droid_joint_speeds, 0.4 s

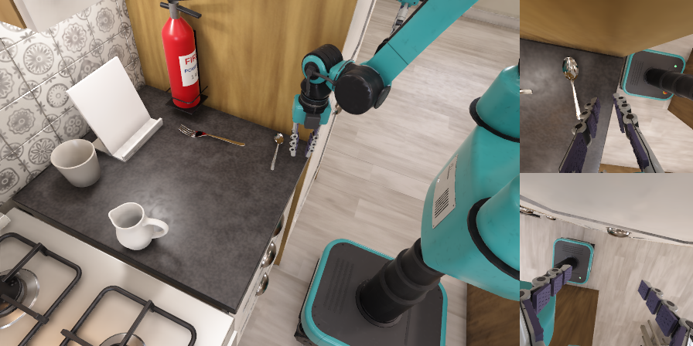R joints 30 7 135 0 90 -30, 353 -366 215, 0 0 -100, 0 -100 0, 116. L joints -20 44 158 0 90 -47, 471 18 47, 0 0 -100, -92 -38 0, 26. Torso joints 316. Camera 375 616 661, 20 -60 -78, -91 -40 7

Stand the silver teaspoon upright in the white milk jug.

[0.00, 0.00, 0.00, 0.00, 0.00, 0.00, 0.00, 0.11, 0.02, -0.04, 0.08, -0.06, -0.25, 0.77, 0.000]
